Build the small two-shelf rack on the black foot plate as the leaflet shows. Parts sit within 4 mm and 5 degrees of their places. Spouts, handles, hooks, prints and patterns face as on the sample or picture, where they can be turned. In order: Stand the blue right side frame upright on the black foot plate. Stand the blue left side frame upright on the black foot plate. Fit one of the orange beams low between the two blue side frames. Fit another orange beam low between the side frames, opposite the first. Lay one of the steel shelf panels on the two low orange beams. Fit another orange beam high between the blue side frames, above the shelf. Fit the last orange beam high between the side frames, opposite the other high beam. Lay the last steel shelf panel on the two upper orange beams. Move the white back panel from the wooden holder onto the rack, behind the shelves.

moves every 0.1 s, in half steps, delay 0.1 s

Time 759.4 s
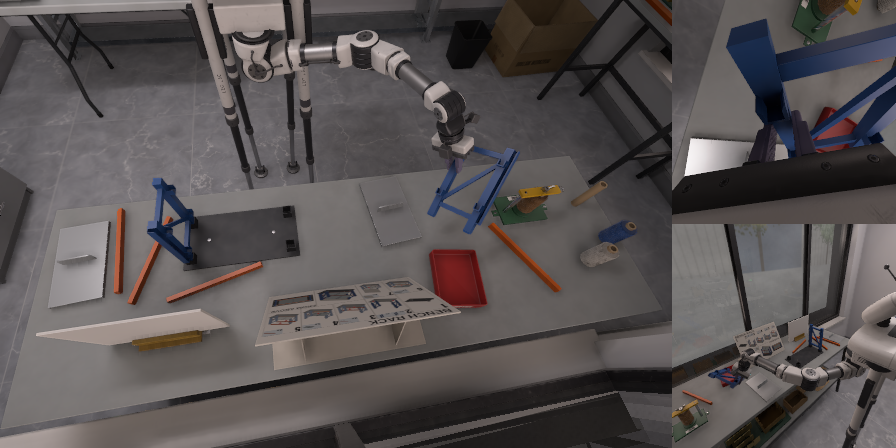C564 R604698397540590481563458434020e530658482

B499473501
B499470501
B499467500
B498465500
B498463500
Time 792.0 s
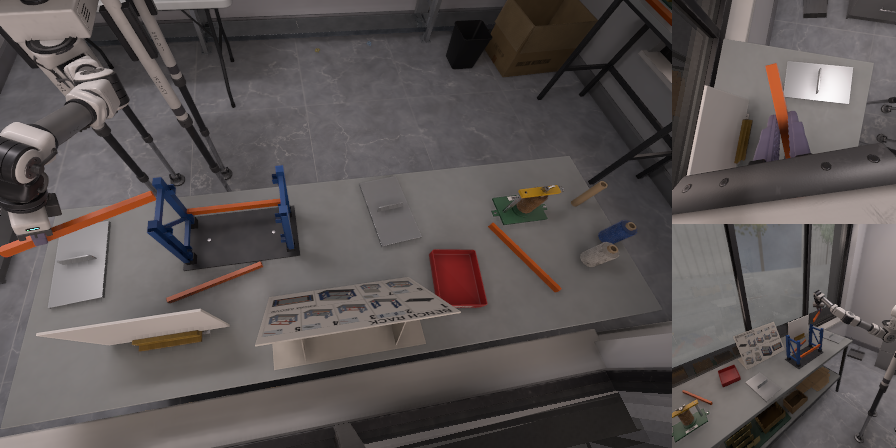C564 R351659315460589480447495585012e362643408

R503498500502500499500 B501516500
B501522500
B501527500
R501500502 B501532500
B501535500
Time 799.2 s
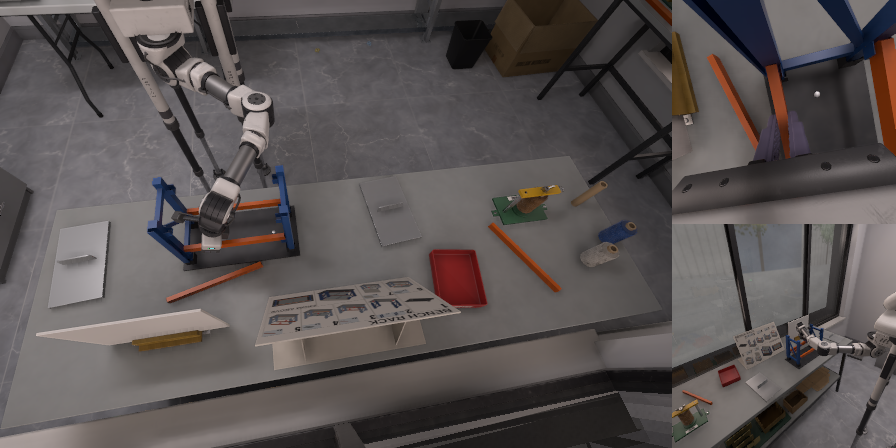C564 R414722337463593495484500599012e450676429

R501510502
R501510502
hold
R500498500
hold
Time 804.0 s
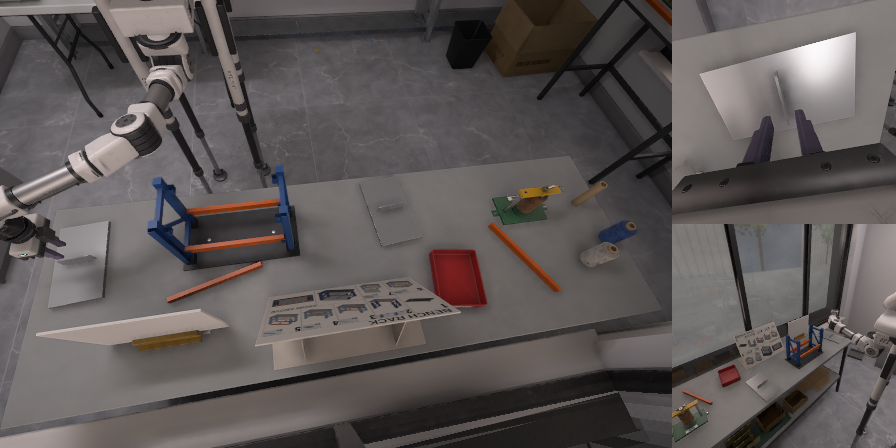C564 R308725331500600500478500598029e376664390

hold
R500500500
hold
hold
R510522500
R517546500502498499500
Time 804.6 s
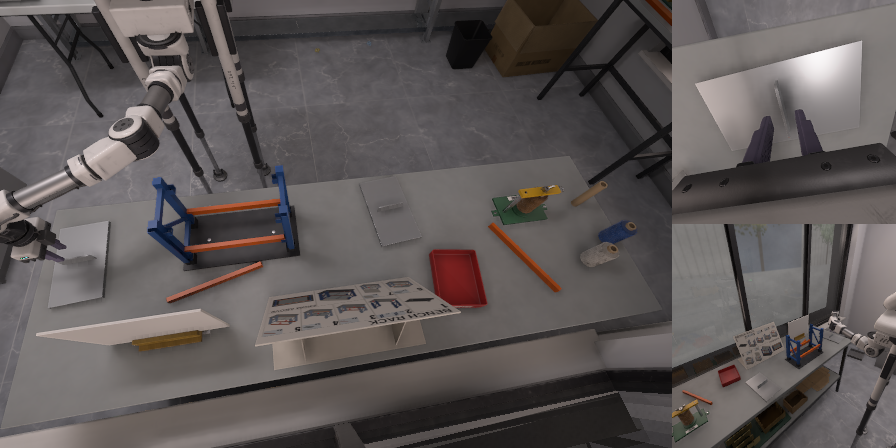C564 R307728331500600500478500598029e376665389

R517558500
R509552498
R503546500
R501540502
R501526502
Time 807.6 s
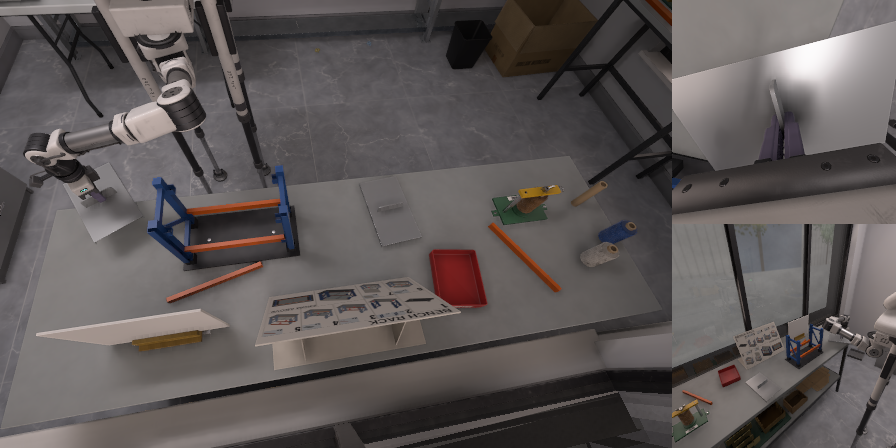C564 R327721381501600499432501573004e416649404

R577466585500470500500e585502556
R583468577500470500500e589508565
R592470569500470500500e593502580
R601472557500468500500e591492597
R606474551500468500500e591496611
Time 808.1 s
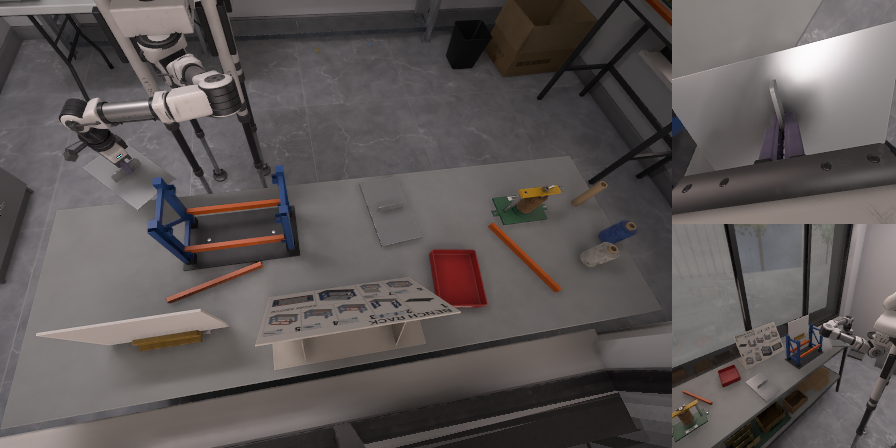C564 R348713401501600498415502553004e438648422

R610476537500470500500e587502622
R615480526500470500500
R616482515500468500500
R619484508500468500500
R619486498498470501500
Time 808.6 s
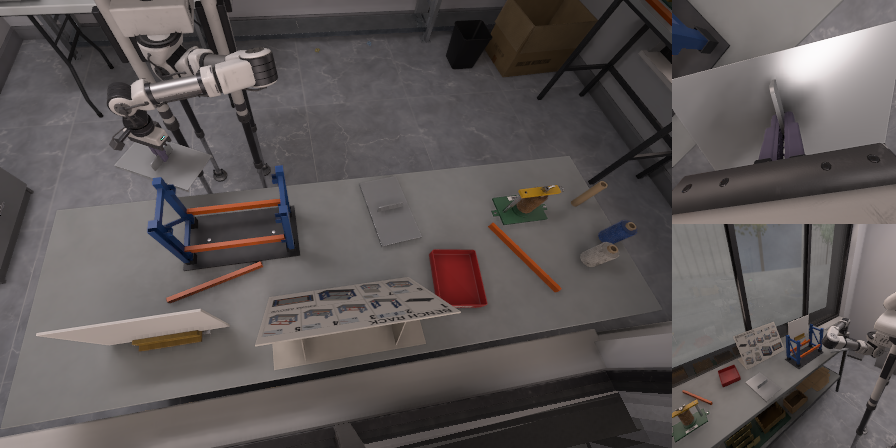C564 R373709408501600498405501531004e455650447

R620490490498470501500e526512618
R620490483498470501500e514504602
R619492478500468500500
R618494474500468500500
R613496467499470498500
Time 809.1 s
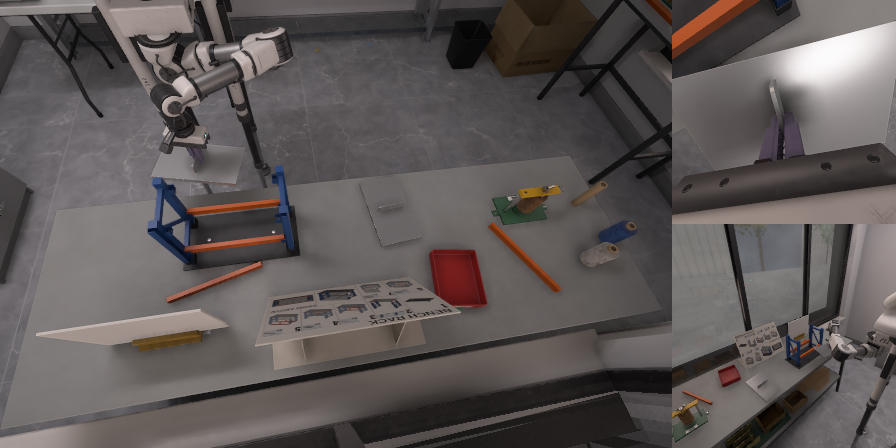C564 R403707405500600497400500505004e462653475

R601496454497474500500
R584498442497480500500
R557502422497488500500
R531506409
R517508402497500500500
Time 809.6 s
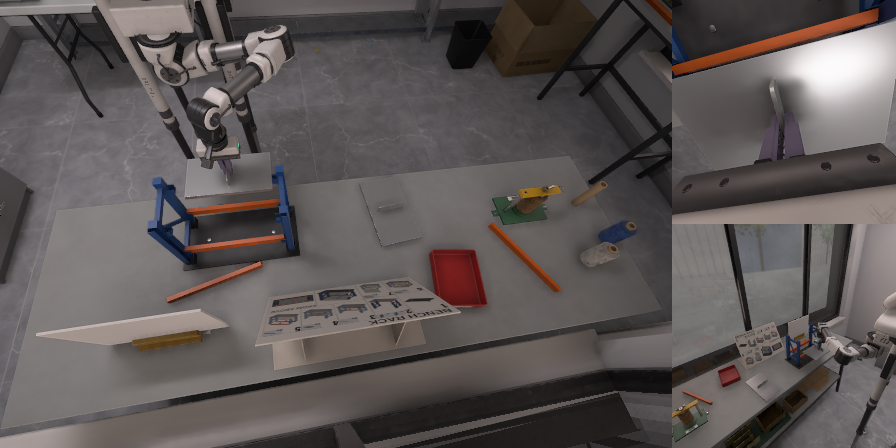C564 R426707392500600497401500484004e462655477

R515508401
R515506401494500499500
R515506404
R510506417
R507504437497500500500
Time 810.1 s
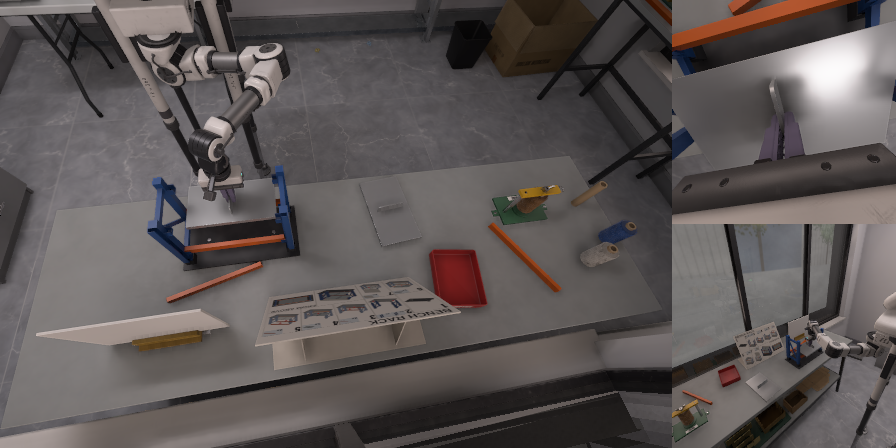C564 R430710368501600495401500484004e460657457

R504500462
hold
hold
hold
hold
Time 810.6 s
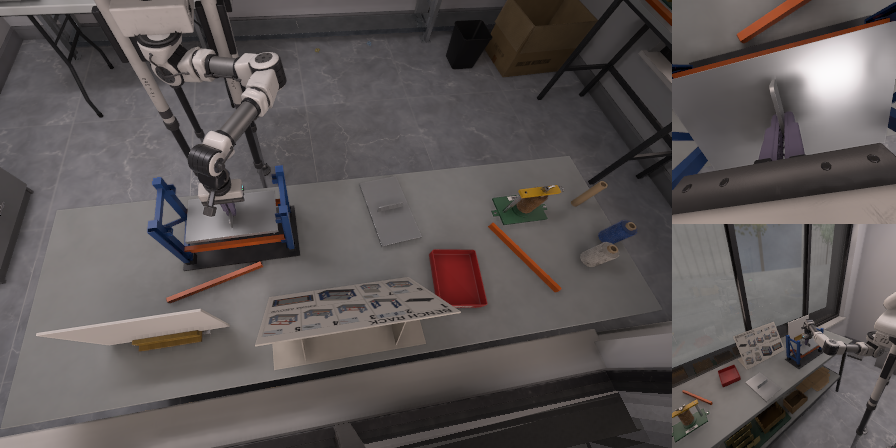C564 R431711360501600493401500484004e458657450

R499510496500502500500
R500524490
R502528489
R501522492
R501512492
R502504489
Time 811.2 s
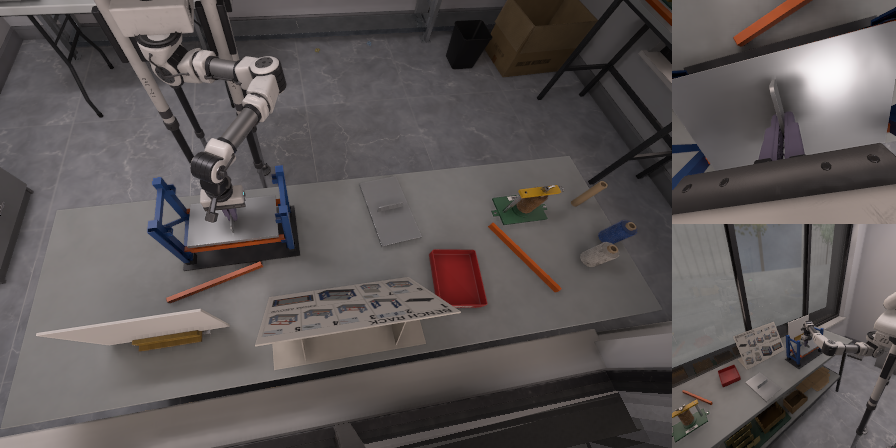C564 R431716358501600494401500485004e458660448

hold
R500498497
hold
hold
R500498500503500500500
R499500498506502501500
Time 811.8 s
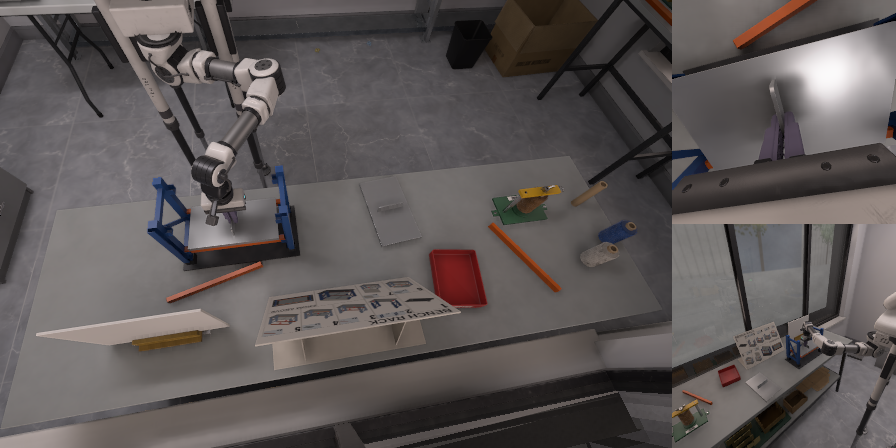C564 R431717356501600494401500485004e457661447

R499502498508502501500
R499504498508500501500
R500504500506500501500
R501504502
R501504502
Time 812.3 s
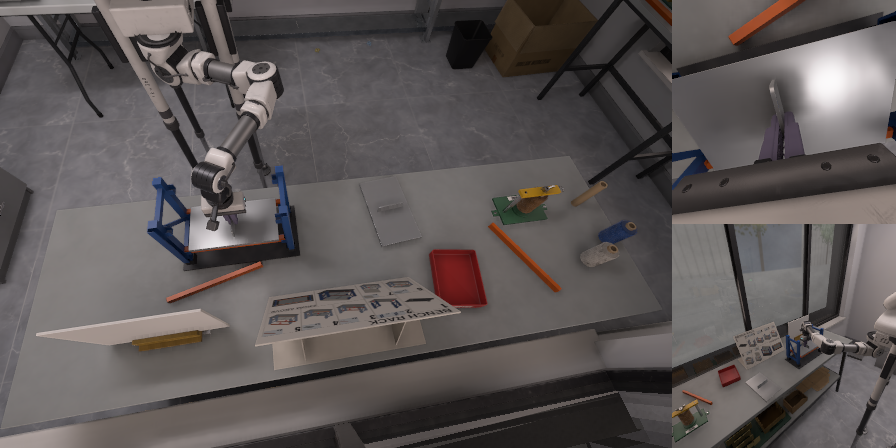C564 R431718356500600500401500485004e456661443

R500506503
R498504501
R500504500500500500500
hold
R500498500
R500496500500500500500
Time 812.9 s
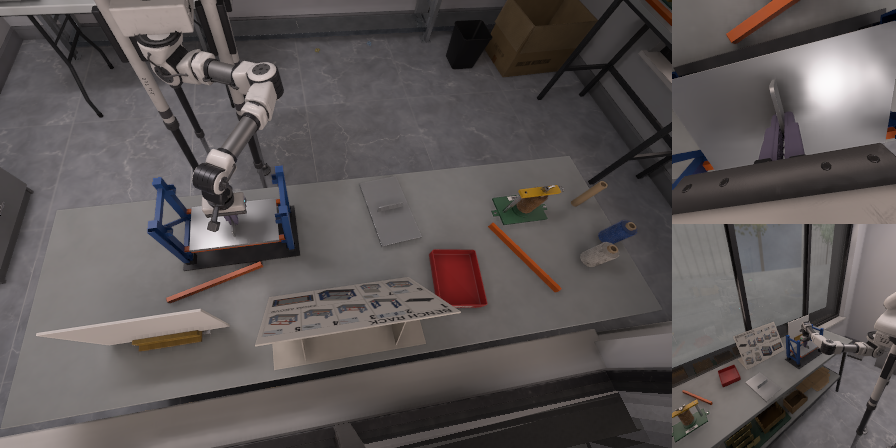C564 R431719357500600501401500485004e456661443

hold
R500496500
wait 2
R500498500500500500515
hold
R500496500
hold
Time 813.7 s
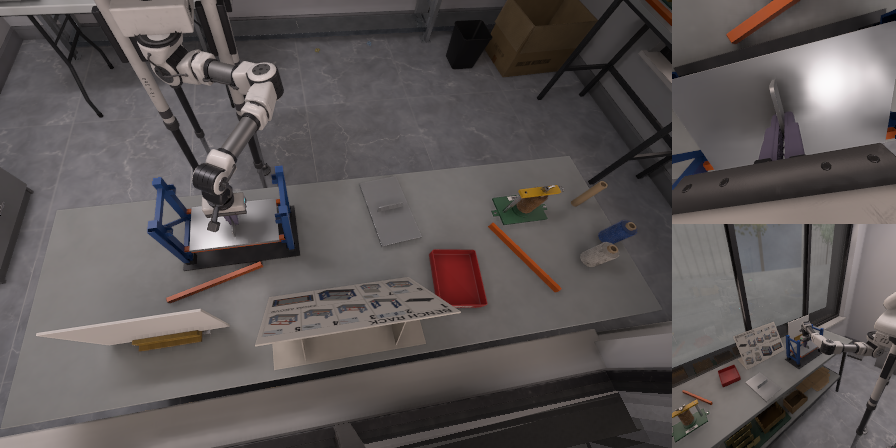C564 R431719356500600501401500485012e456661443

hold
hold
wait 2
R500502500
hold
hold
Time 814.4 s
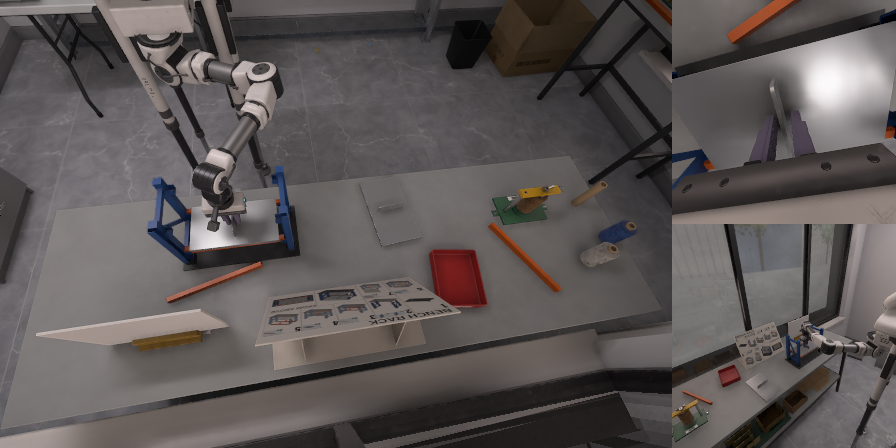C564 R431719356500600501401500485019e456661443

hold
R500476500
R499452498500502500515
R499434488498510501500
R496438475498520504500
R491452454496528508500
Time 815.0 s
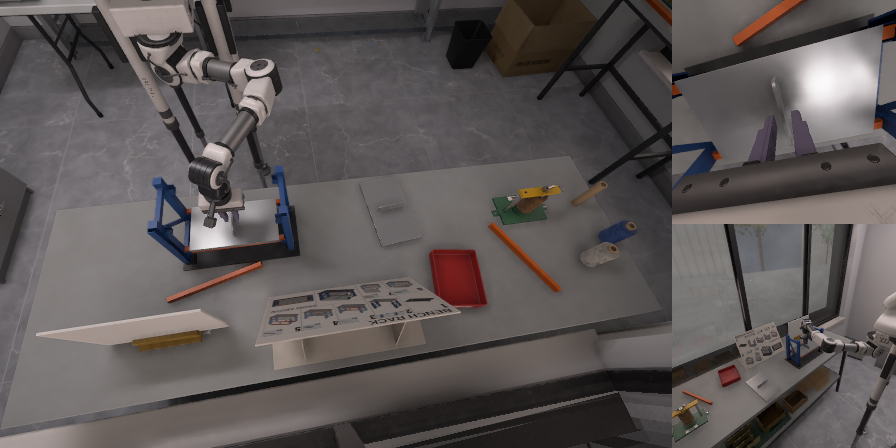C564 R431709355499600500401499489034e454656441

R489470438494534509500
R485490426494536509500
R482502423492536509500
R478514424490536507500
R476518425490536507500
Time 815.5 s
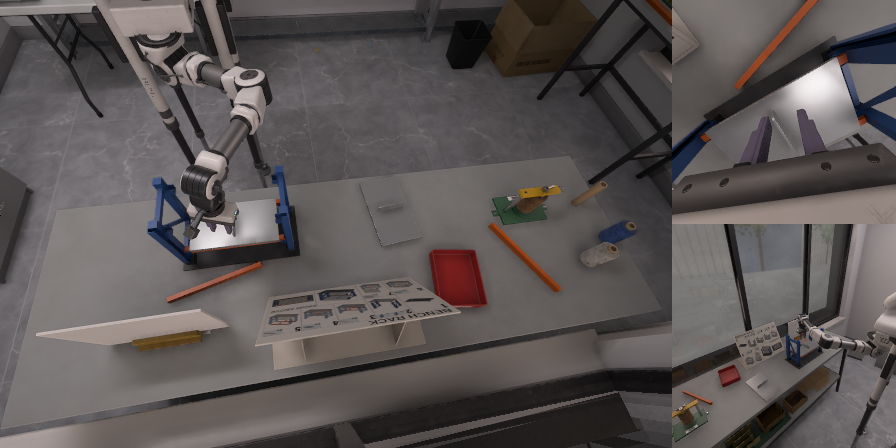C564 R428704340491600497402492516034e448659430

R471524429490536507500
R468528431490536507500
R465532434488536507500
R462534436488536507500
R458538441486536505500
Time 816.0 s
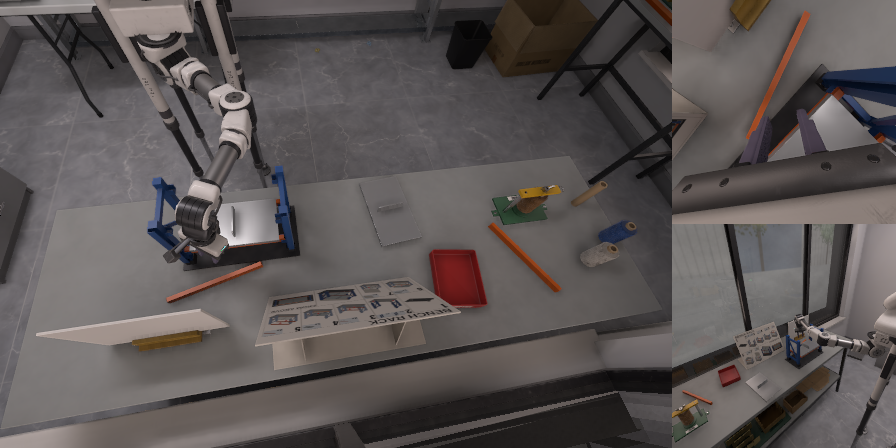C564 R419711321482598493414488550034e436667413

R455540446486536505500
R451542452486534505500
R448542457486534505500
R445544464485534506500
R442546469484536505500
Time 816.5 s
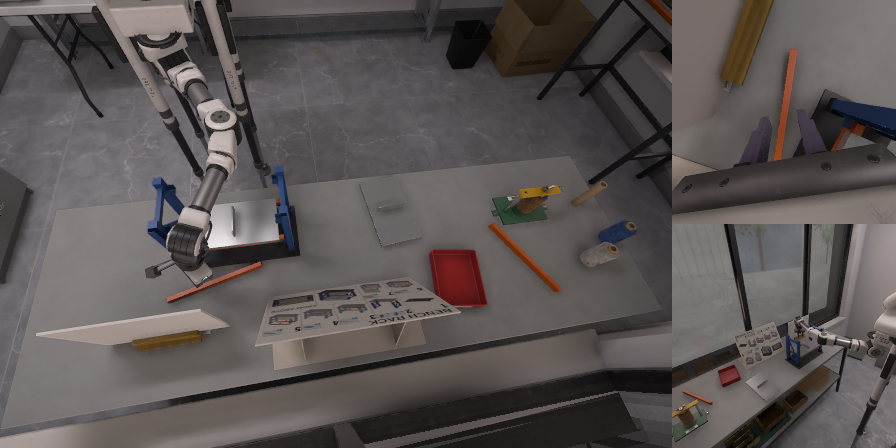C564 R407722309474596489434491575034e426674405

R440546477484534505500
R441544482485532504500
R452534489487526502500
R464524495491518502500
R483512498496508501500
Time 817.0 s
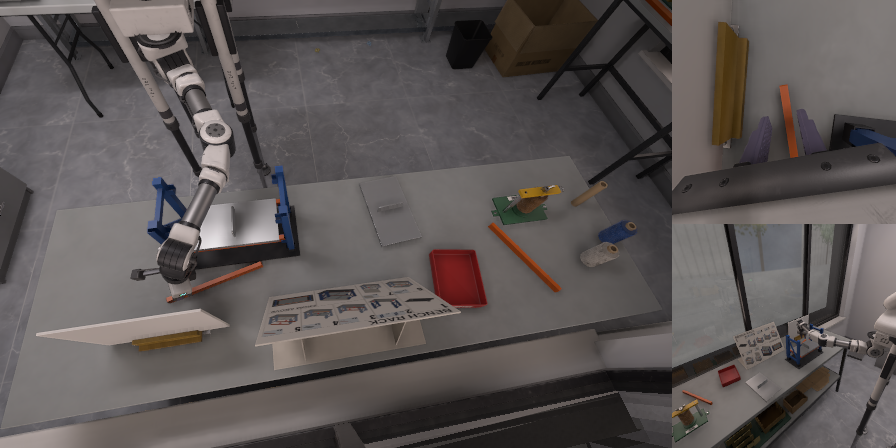C564 R393732304467593485457499590034e423681403

R494504499498504501500
hold
R500500500
hold
R511506504
R528518514500498500500
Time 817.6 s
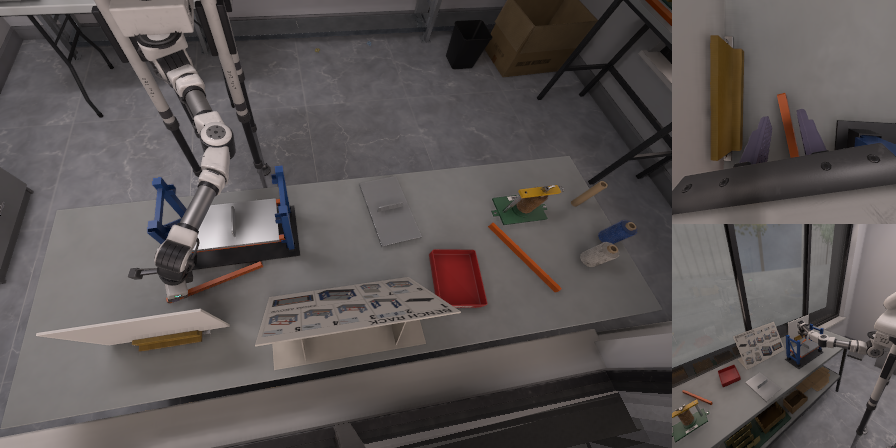C564 R392733304466593485460500592034e423682403

R539532518
R534540515
R520540510
R508540504
R503530500
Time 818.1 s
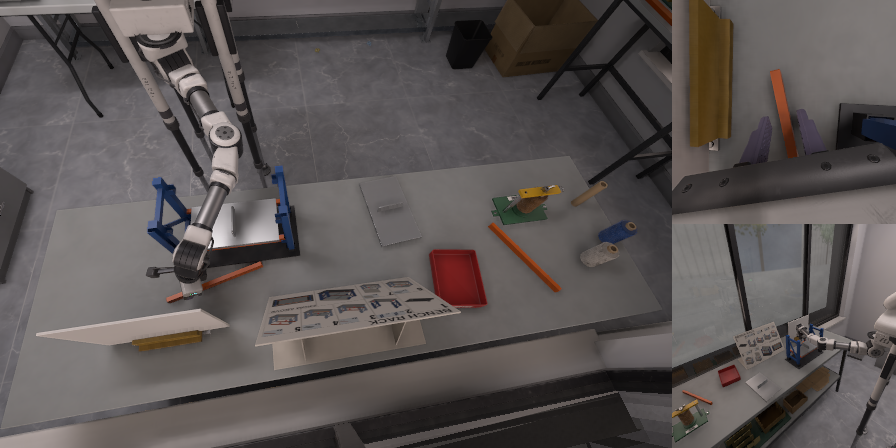C564 R398741307466593485459500591034e427686406

hold
hold
hold
R500500500500500500466
hold
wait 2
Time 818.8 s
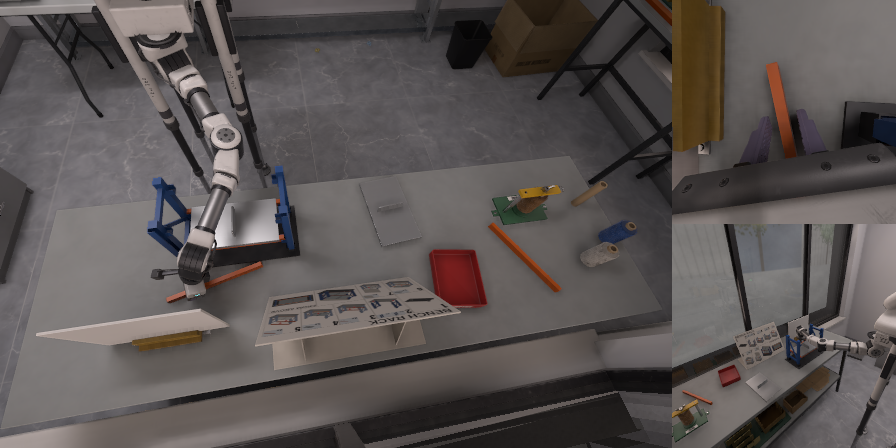C564 R399744307466593485459500591034e427687406

hold
hold
hold
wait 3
R504476502
R510452503
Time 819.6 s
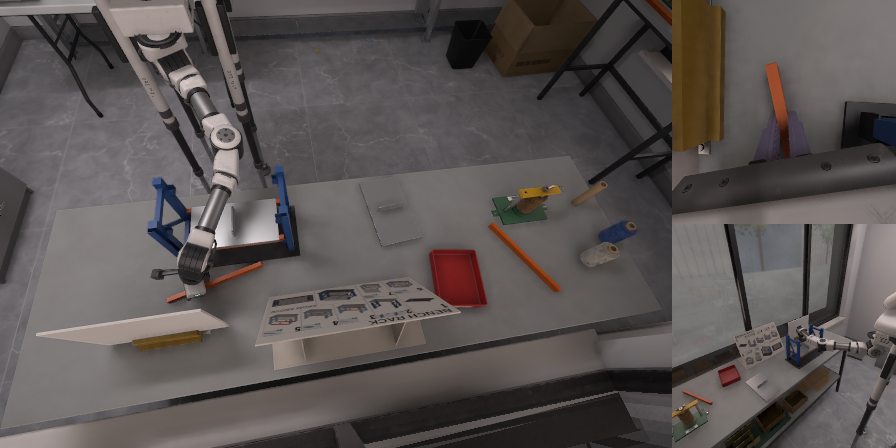C564 R399744307466593485459500591012e427687406

R525422504500504503500
R538406504500508503500
R545398506500510503500
R540394510500510503500
R535394514500510503500
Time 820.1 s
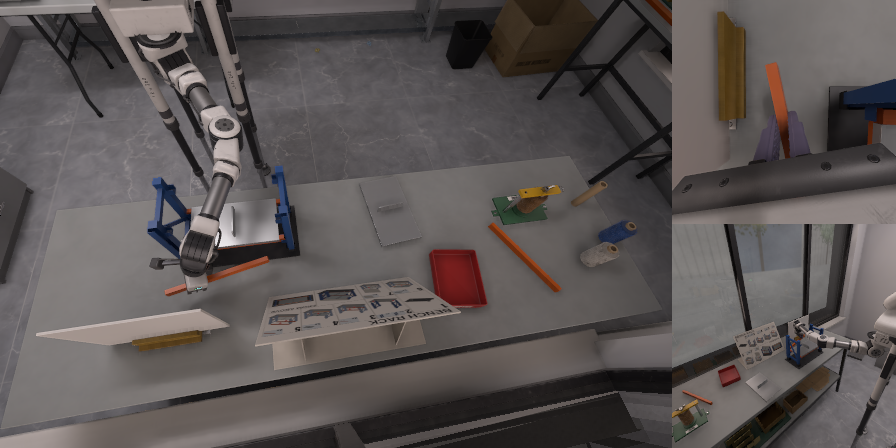C564 R407724308463592486464500593012e428679406

R530392517500510503500
R523392520501510504500
R516392525500510503500
R508392531500510503500
R503394538500508503500
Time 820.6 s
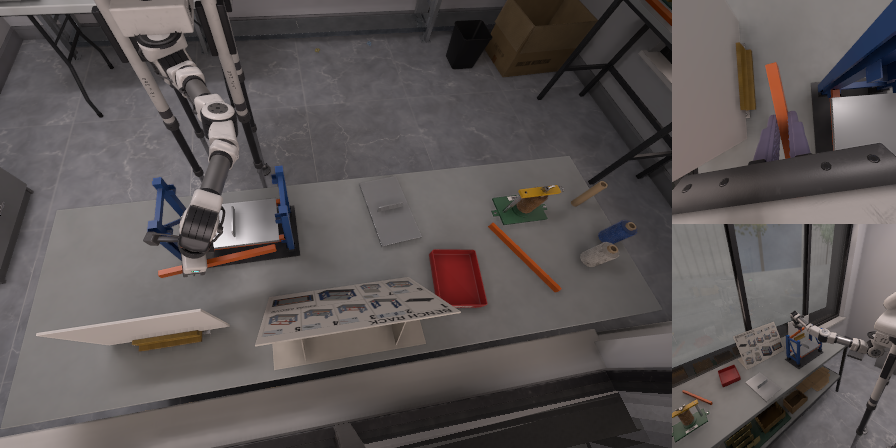C564 R413694314458590489473499596012e428663407

R494396545499508506500
R486400551498510504500
R480406560498510504500
R478418567500510503500
R482454569501508504500
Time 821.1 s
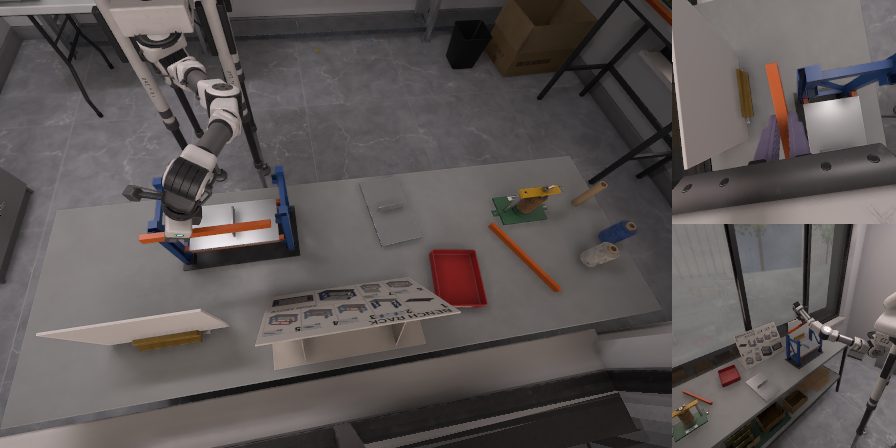C564 R410671326454588491480500598012e432654413

R488492564501508504500
R494526542
R498540517
R498532501
hold
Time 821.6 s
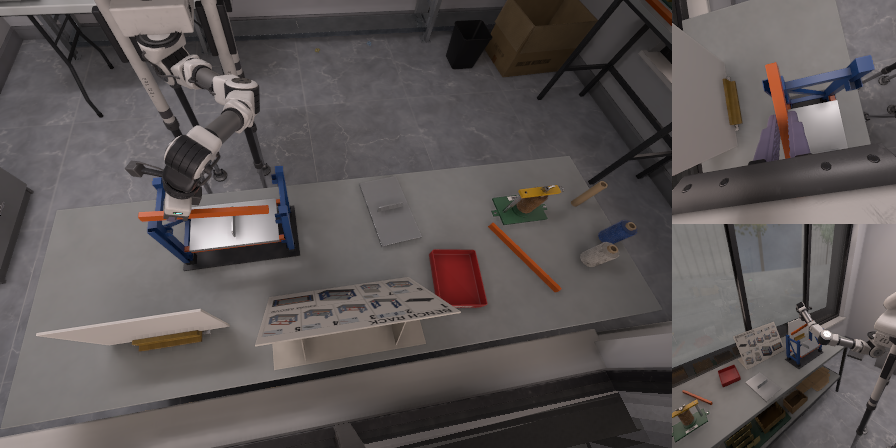C564 R408673336452587493484499599012e443658423

hold
hold
hold
R517504502499500498500
R532506503
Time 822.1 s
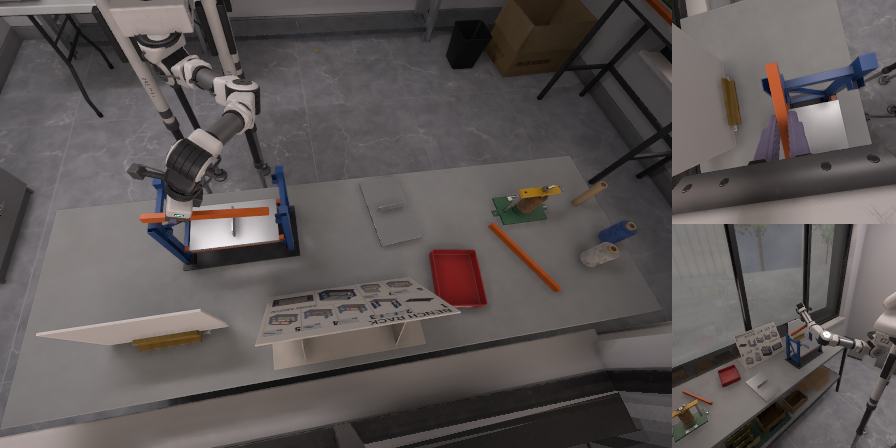C564 R408673336452587493484499599012e443658423

R536506505
R528506504500500497500
R515512504501500492500
R506516501502500489500
R500518500500500487500
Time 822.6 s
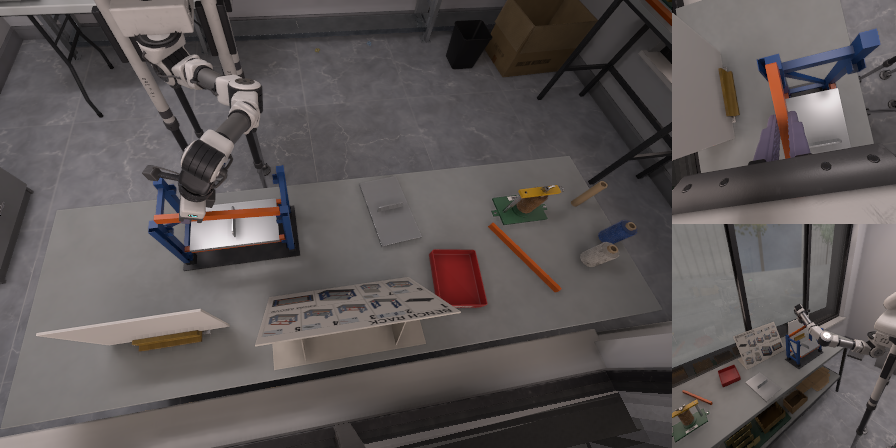C564 R415676337455589493484500599012e444659425

R500520500503500488500
R500520500502500489500
R497520500501500492500
R497520500501500494500
R497518500502500496500
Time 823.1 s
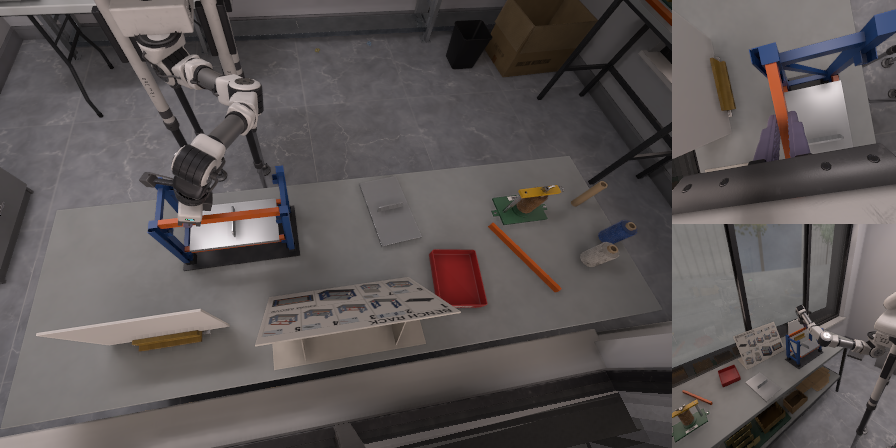C564 R415681337462592494484500599012e444659425

hold
hold
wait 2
R500500500
R500502500
R501506502
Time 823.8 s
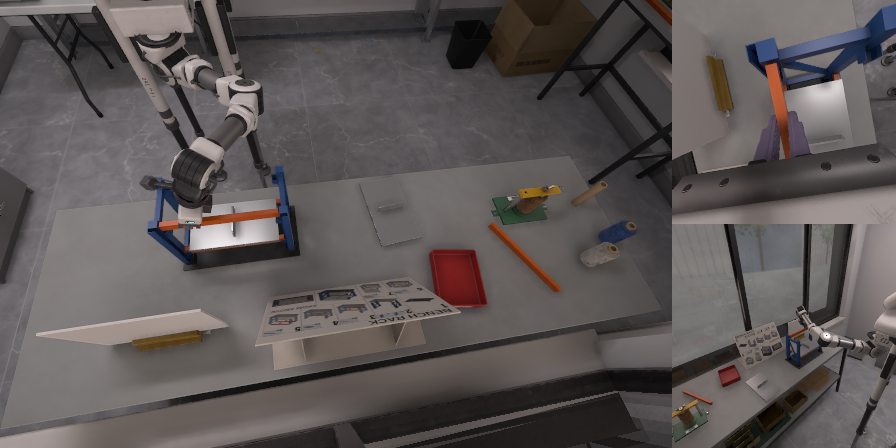C564 R414683337463593494484500599012e445660425

R501510502
R500512500
R500512500
R500510500
R501510502
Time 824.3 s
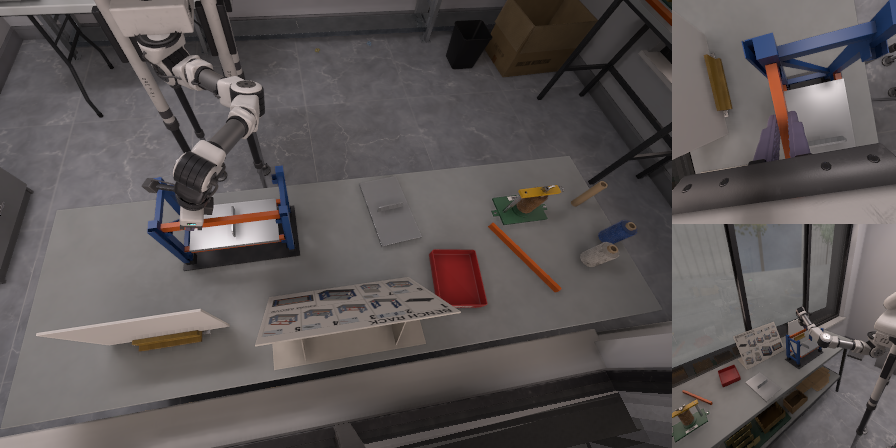C564 R414686337463593494484500599012e445661425

R501510502
R501510502
R500510500
R500512500
R500512500
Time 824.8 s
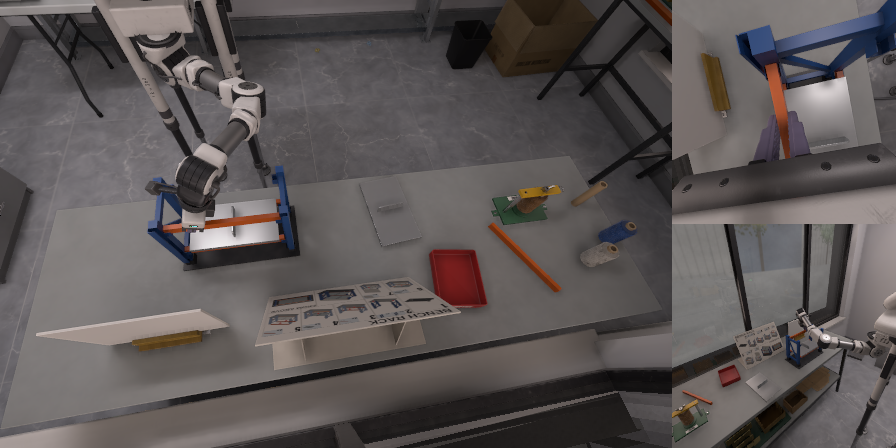C564 R414688337463593494485500599012e446663425

R500508500
R500496500
hold
hold
hold
